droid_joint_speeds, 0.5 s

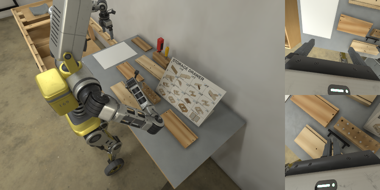R joints 50 38 -80 123 -144 65 -145, 382 -19 106, 38 42 -82, 76 -65 2, 6. L joints 130 68 -122 98 -75 94 -154, 420 380 315, 0 0 -100, 0 -100 0, 110. Torso joints 471. Base. Camera -21 -645 1001, 36 48 -80, 80 -60 0

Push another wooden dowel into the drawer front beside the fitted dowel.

[-0.16, 0.05, -0.18, 0.02, -0.15, -0.22, -0.16, 1.00, 0.00, 0.00, 0.00, 0.00, 0.00, 0.00, 0.00, 0.00, 0.000, 0.000, 0.000, 0.000]
